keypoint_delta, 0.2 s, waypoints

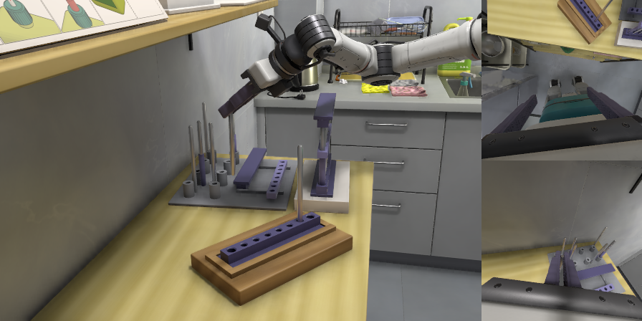R -39 262 1016, -66 62 43, 55 0 83, 8. L 367 166 629, 0 100 0, -4 0 100, 128. Camera 493, -1 35 94, 100 4 0

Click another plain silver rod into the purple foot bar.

R509498401505500507496500493 L499500500500500500501500500
